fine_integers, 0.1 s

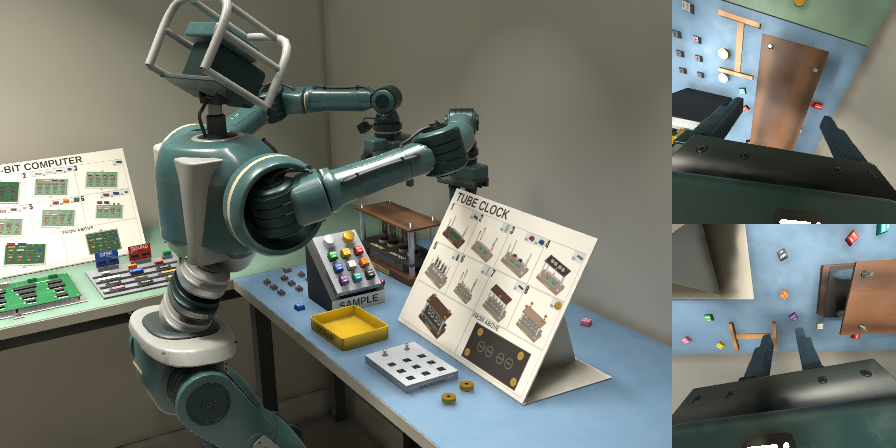R 547 -89 975, 0 0 -100, -18 98 0, 32. L 513 164 1003, 0 1 -100, 100 0 0, 108. Base. Camera -531 -1579 1512, 44 85 -28, 88 -47 -5
54700,-8877,97544,2911,-31280,-14,3224,51288,16446,100322,-22159,-22148,-34,10781,0,0,0

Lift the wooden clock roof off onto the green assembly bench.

54704,-8884,97556,2912,-31280,-13,3224,51205,15688,98722,-22156,-22150,-31,10781,15,13,1
